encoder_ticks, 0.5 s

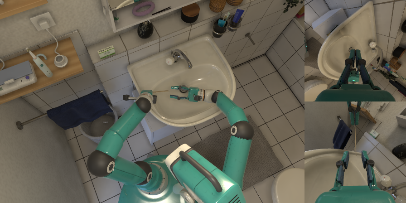R joints -16 62 79 78 73 10, 508 185 938, -23 97 -2, 79 20 59, 36. L joints -2 -12 129 134 -34 -48, 433 293 1004, 58 10 -81, 78 20 59, 1. Torso joints 447. Camera -1 115 2135, 33 12 -94, 35 -94 0
1872,2754,2948,2931,2879,2159,36,2020,1915,3513,3574,1666,1496,1,447

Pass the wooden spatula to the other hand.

1822,2782,2926,2971,2843,2153,28,2022,1914,3515,3580,1672,1490,0,447
